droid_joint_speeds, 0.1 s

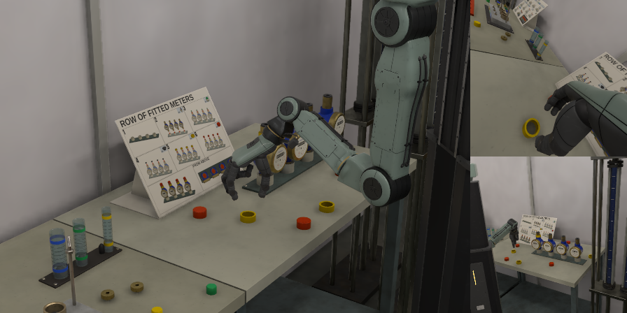R joints 59 -4 119 28 -90 -47, 375 -285 80, -1 0 -100, 99 -11 -1, 57, tips 19 18 149, 31 94 150, 8 94 150, -14 49 80. Torso joints 736. Base. Camera 753 1593 941, -17 -92 -37, -98 18 0

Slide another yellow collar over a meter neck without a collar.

[-0.06, -0.10, -0.17, -0.02, 0.27, -0.08, 0.51, 0.000, 0.000, 0.000, 0.000, 0.000, 0.000, 0.000, 0.000, 0.000, 0.000, 0.000, 0.000, 0.000, 0.000, 0.000, 0.00]
